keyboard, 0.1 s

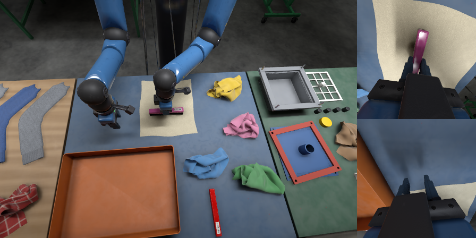R -222 632 249, 0 100 0, -8 0 100, 40. L -20 664 322, 0 100 0, -8 0 100, 21. Base. Camera 704, 5 92 39, 100 -6 0

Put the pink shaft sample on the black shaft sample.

L> f1 x21
